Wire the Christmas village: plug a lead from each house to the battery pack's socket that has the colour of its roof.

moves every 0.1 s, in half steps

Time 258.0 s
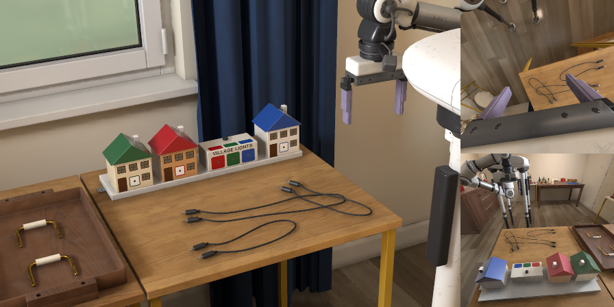C525 R571646591500600501406500467110e651620619

hold
B501503501
B502509504
B505518509
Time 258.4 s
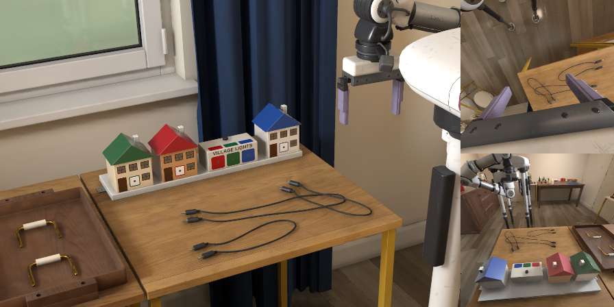C525 R568646590500600500406500466110e649620619

B507526513
B508532516
B509536518
B510537518
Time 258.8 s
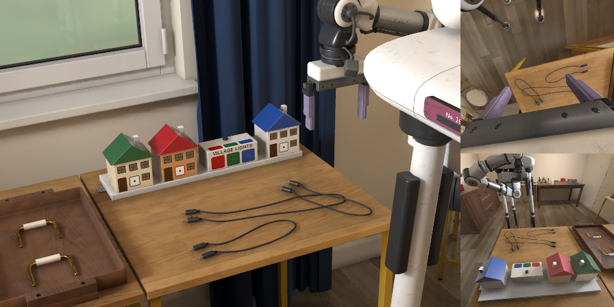C525 R549646585500600501408500462110e629620618

B509535517
B508531515
B506525513
B505517509
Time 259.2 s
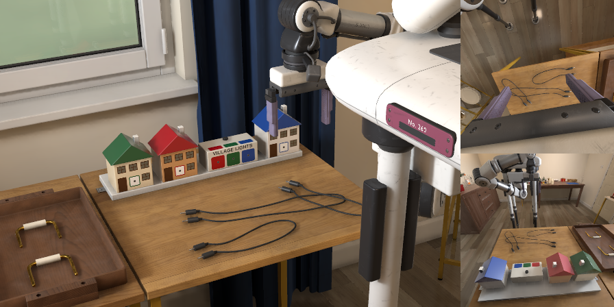C525 R531646580500600501409500458110e609620616

B502508504
hold
hold
hold
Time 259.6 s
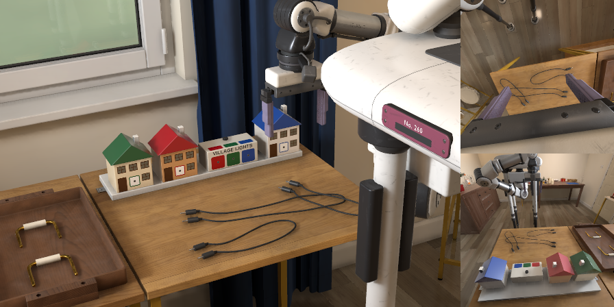C525 R530646580500600501409500458110e606620616

hold
hold
R504504515499506498460
R508510534497516500460
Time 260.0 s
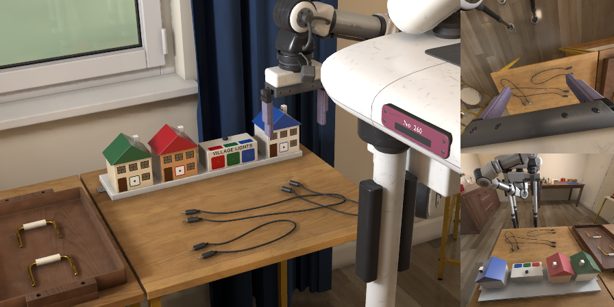C525 R531646582500600500408500461110e607620616

R510520557493530498460
R515530574490544497500
R518540581489554498500
R518544581487562500460e553526484
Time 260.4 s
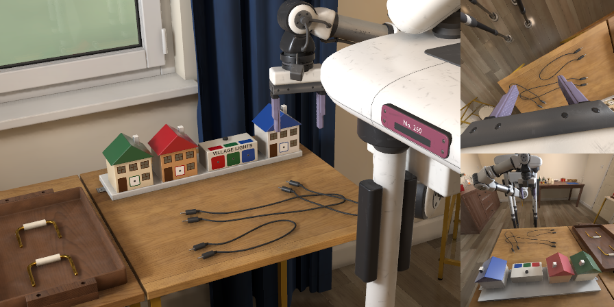C525 R534653598500600492400500494073e616627615

R514546576486566501460e549522481
R512548573486566501462e543520483
R511550572485566504500e543524483
R510552570488568507500
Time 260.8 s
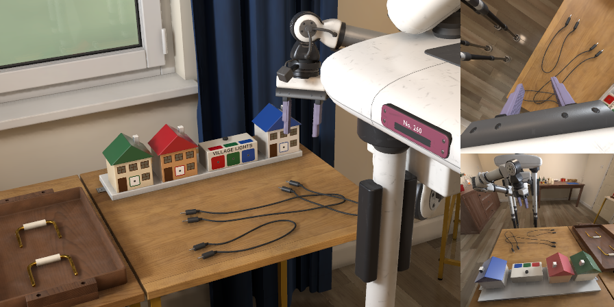C525 R536664614492598482410500543047e626632611

R509552566489570508500
R508552564487570510500
R506554565488570511500
R506556565492570513500
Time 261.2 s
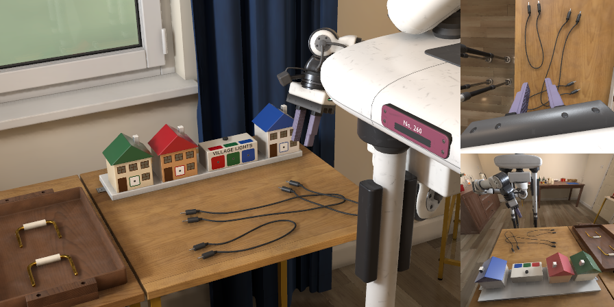C525 R538674626477595481438501579032e634639607

R505556564495570514500
R505556564496570515500
R505556564496570515500
R505558564497570517500
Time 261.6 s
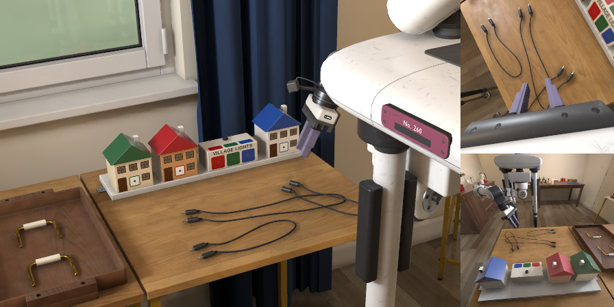C525 R539688642458591497493501600032e642645602

R506560562502570516500
R506562562504568515500
R506562558506566515500
R505564554507562512500
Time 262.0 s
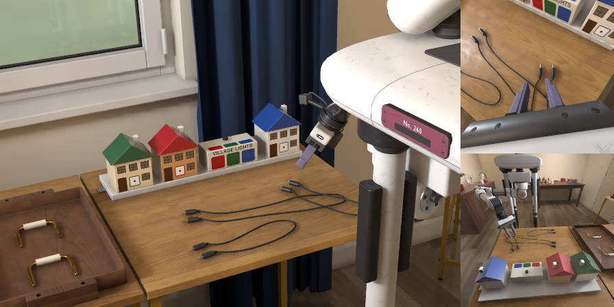C525 R541700654452586519537500593032e647649598

R503558545506552511500
R501550534506538508500
R498540521505520504500e492506509
R497528510e492504509
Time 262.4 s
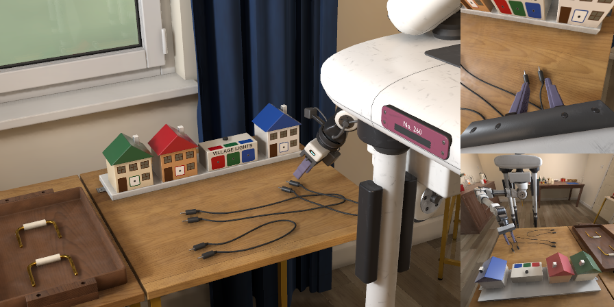C525 R541711662455582535562500579032e646651598

R500514503500502500500e498508504
hold
hold
hold
R498500501
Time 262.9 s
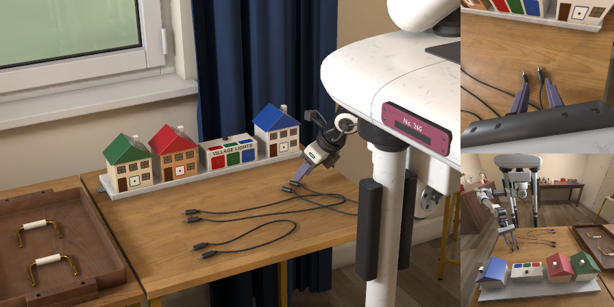C525 R541713662455582536562500578032e646652599

R498502504
R498506507500498500500
R495508506
R495510506500498500500
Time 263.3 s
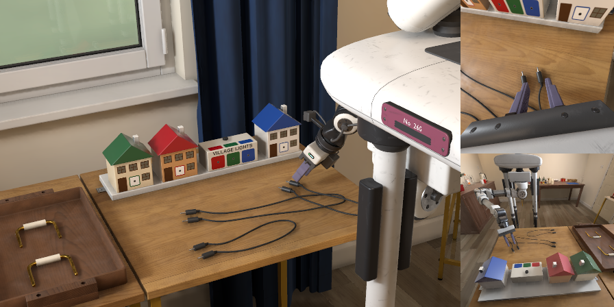C525 R540714663455582535562500579032e645653600

R495508506
R498508507500498500500
R498508507
R495508506500498500500
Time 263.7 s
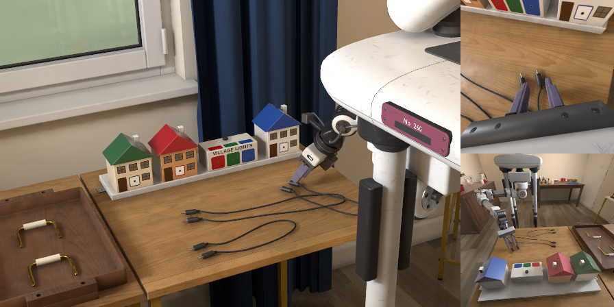C525 R540716665454582535561500579032e644654601

R495508506
R495508506
R495508506500498500500
R495508506
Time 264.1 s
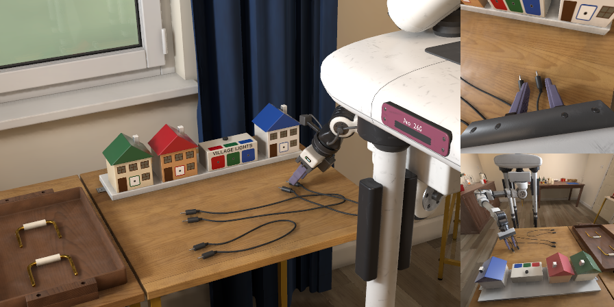C525 R539717666454582534560500580032e643656602

R498508507499498498500
R498508507
R495510506
R494510505
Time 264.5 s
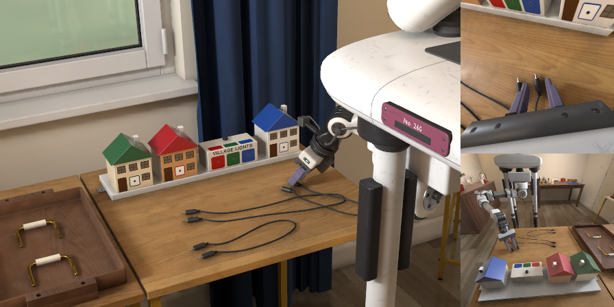C525 R538719668454582533559500581032e642657604

R495508504
R497510502
R498510501
R500512500
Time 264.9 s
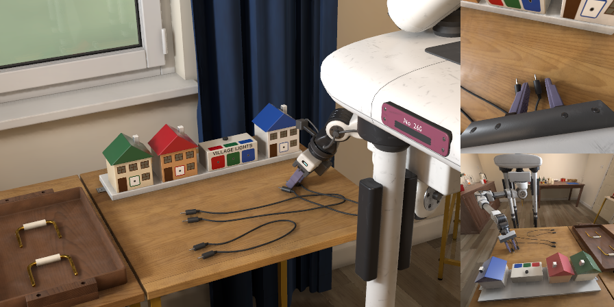C525 R537721668454582533559500581032e641658605

R500514500
R500500500
hold
hold
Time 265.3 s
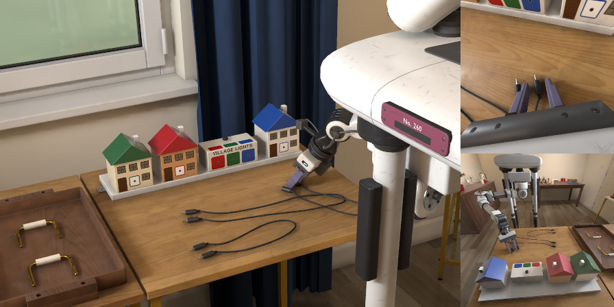C525 R537721668454582534559500581032e641658605

hold
hold
hold
hold
R500500500500500500468
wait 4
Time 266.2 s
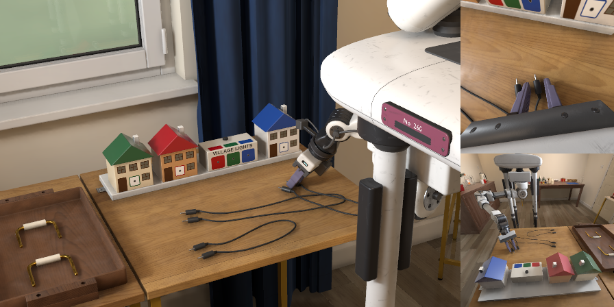C525 R537721668454582533559500581021e641658605

hold
hold
hold
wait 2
R501486502
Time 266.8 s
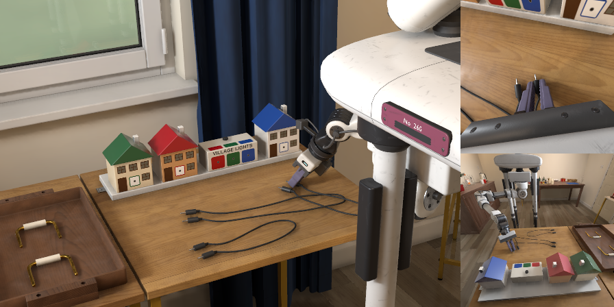C525 R537721668454582533559500581011e641658605

R502468503
R501444512502508499500
R503430525502518499500
R505432544500536500500
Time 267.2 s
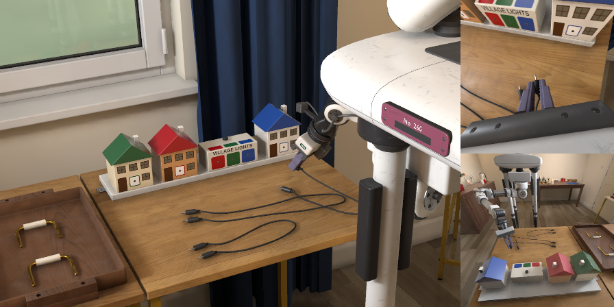C525 R538709672458582538566499575011e640651605

R508450561501552502500
R505480571501558502500
R505508571500556500500
R501530559502540499500
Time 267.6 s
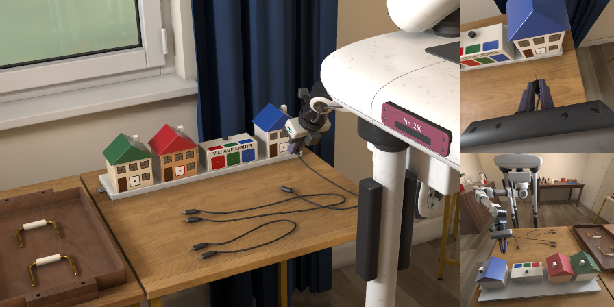C525 R539706687475582552590500543011e632646611

R497538542502522499500
R496534525500510500500
R498524514500504500500
R499512506
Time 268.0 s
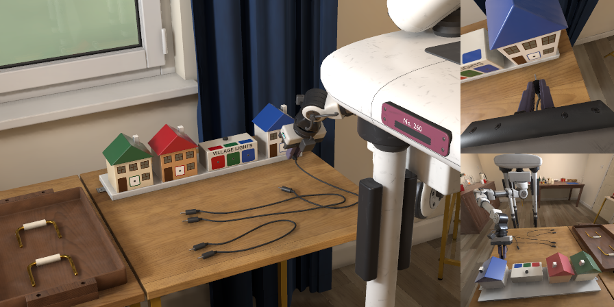C525 R538712692479582554593500536011e627650615

hold
R500500500
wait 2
R498500504
R497500510
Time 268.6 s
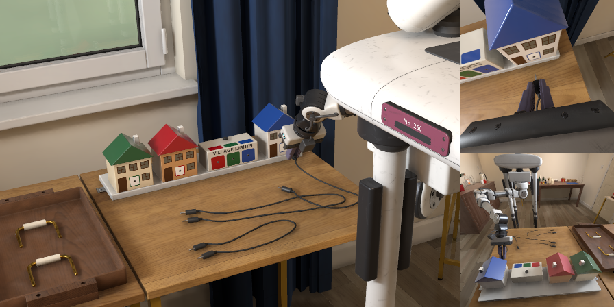C525 R538712692479582554593500536011e627651615

R498500511
R498500511
R496500511
R496500511
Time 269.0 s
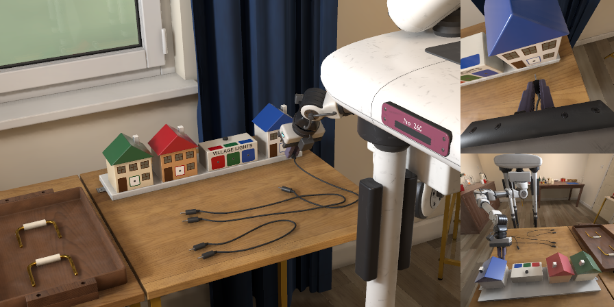C525 R537712694479582554593500536011e625651616

R498500511
R498500511
R497500510
R497500512
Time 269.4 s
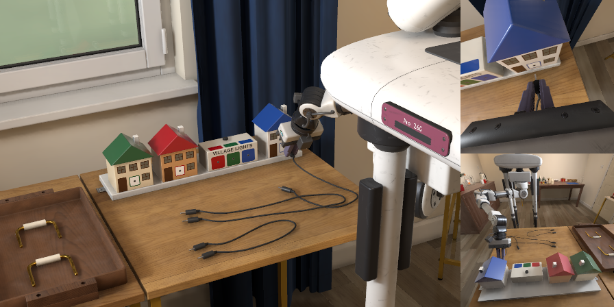C525 R537712697479582554593500536011e624651617

R497500512
R497502510
R498500511
R498500511
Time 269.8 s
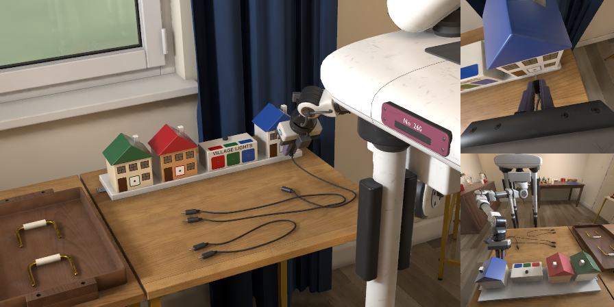C525 R536712699479582554593500536011e623652618

R496500511
R496500511
R496500511
R496500511
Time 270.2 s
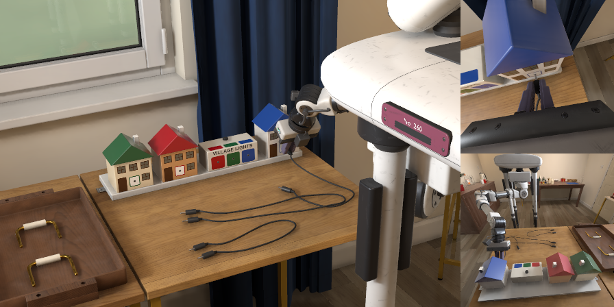C525 R536712701479582553593500536011e621652619

R494502515
R494504515
R497502512
R495502514
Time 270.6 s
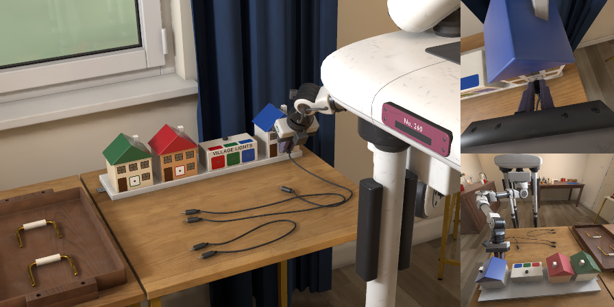C525 R535712703479582554593500536011e619653620

R495502516
R493504518
R493504520
R498504501500500500500
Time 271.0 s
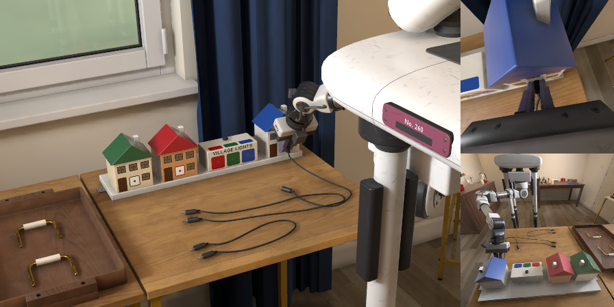C525 R534712704479583552593500537011e618653620

R500504503
hold
hold
hold
hold
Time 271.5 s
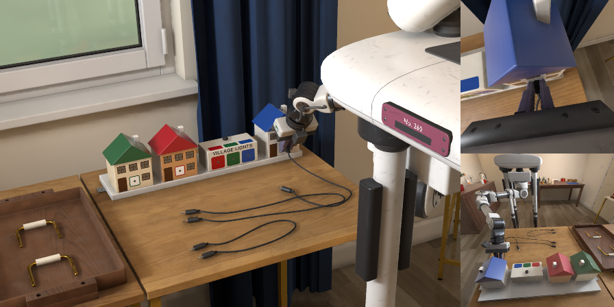C525 R534712704479582553593500537011e618653620

R500504503501502502500
R500504500
hold
R502502499
hold
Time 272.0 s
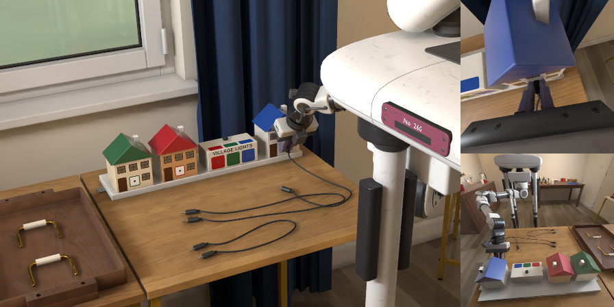C525 R534712704479582553593500536011e619653620

hold
R500502500500500500520
hold
hold
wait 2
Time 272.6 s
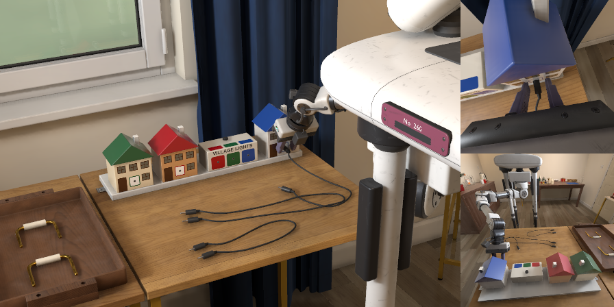C525 R534712704479582553593500536031e619653620

R502496499
R502488493
R505478484502500499500
R510462463502498499500
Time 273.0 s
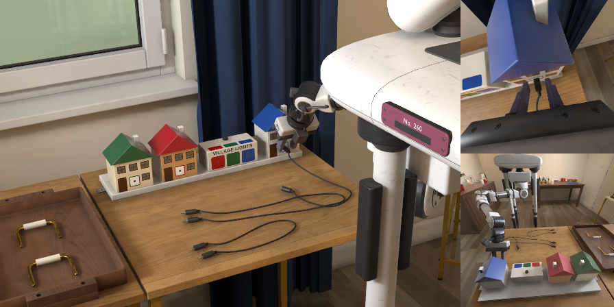C525 R535710702479582554593500536031e620651619

R512452442500494500500
R511456417499484498500
R509470394497472500500
R505490382498464501500
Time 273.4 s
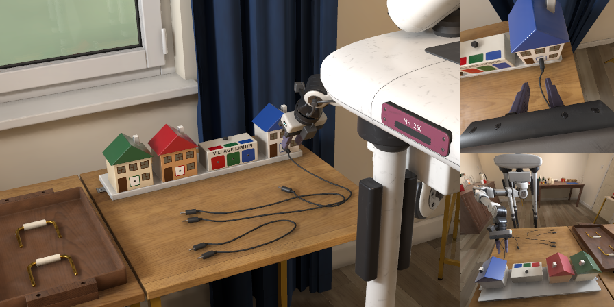C525 R537701685474582551588499547031e631645612

R502508379498460501500
R498528387500460500500
R494542398498462501500
R492552422498468501500
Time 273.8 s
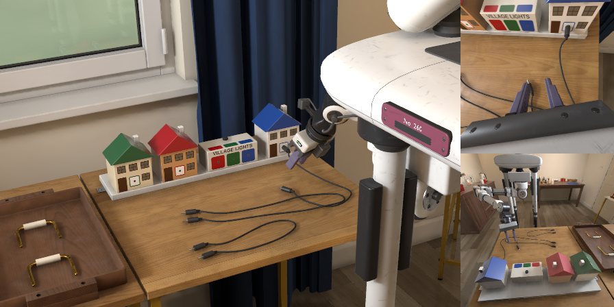C525 R537706661460582542572499570031e643648602

R492554446498476501500
R494544472
R496530491500496500500
R496516498
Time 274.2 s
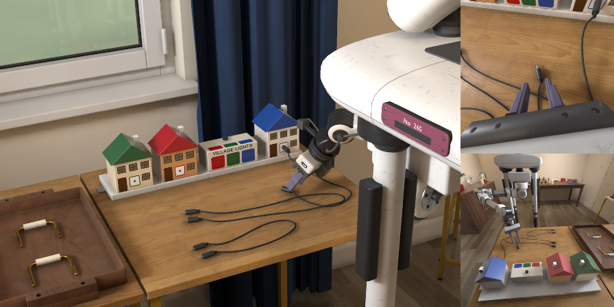C525 R536716654456582537564499577031e645654600

hold
R500500500
hold
hold
R496502508
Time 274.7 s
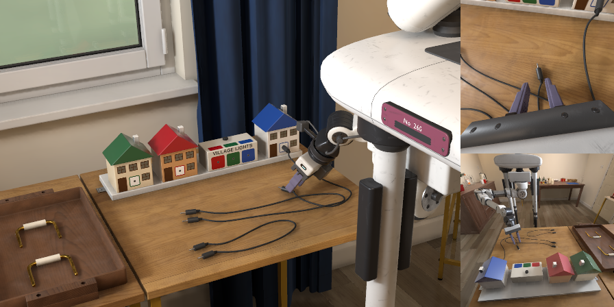C525 R536716654456582537563499577031e645654601

R489504516498498501500
R484508522
R483512525
R487518520500498500500
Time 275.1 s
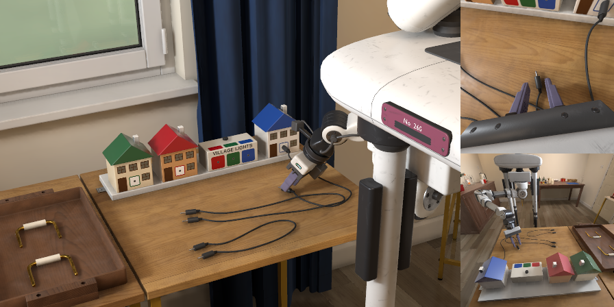C525 R532718659455582536563500578031e642656604

R491520512e488504511
R495516506
R498508504
R500504500
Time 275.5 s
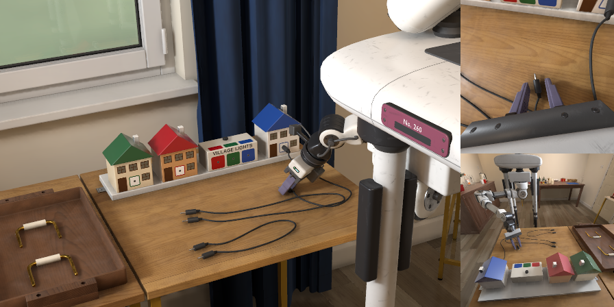C525 R531721660455582535562500578031e640657606

hold
hold
R500500500499500498469
hold
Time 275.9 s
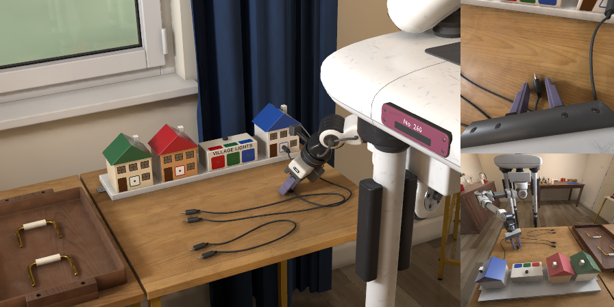C525 R531721660455582535562500578031e640657606

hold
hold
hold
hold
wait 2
